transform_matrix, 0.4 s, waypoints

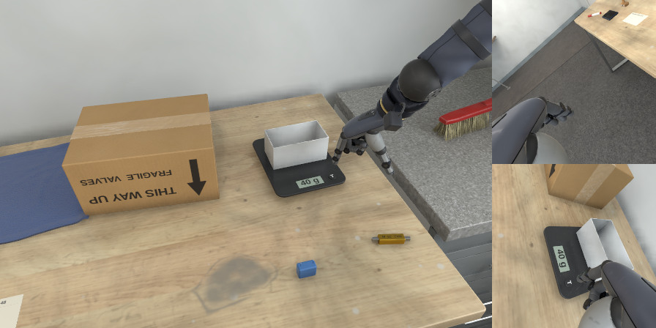R 238 -638 80, -12 12 -98, 69 -70 -17, 72, tips 15 -13 123, 15 105 124, 6 44 75, -10 40 67, -21 38 62. L 436 -65 281, 0 0 -100, -100 0 0, 96, tips 15 12 123, 21 -106 124, 4 -106 125, -13 -107 122, -28 -104 102. Camera 590 -92 619, -14 -75 -65, -97 23 -5
right matrix: 0.708 0.695 -0.125 0.238 0.706 -0.698 0.120 -0.638 -0.003 -0.174 -0.985 0.080; gripper: 0.072; thumb: 0.015 -0.013 0.123; index: 0.015 0.105 0.124; middle: 0.006 0.044 0.075; ring: -0.010 0.040 0.067; little: -0.021 0.038 0.062
left matrix: 0.000 -1.000 0.000 0.436 -1.000 0.000 0.000 -0.065 0.000 0.000 -1.000 0.281; gripper: 0.096; thumb: 0.015 0.012 0.123; index: 0.021 -0.106 0.124; middle: 0.004 -0.106 0.125; ring: -0.013 -0.107 0.122; little: -0.028 -0.104 0.102

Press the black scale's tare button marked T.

right matrix: 0.708 0.695 -0.125 0.239 0.706 -0.698 0.121 -0.639 -0.003 -0.174 -0.985 0.045; index: 0.015 0.106 0.124; little: -0.020 0.038 0.060
left matrix: 0.000 -1.000 0.000 0.437 -1.000 0.000 0.000 -0.065 0.000 0.000 -1.000 0.281
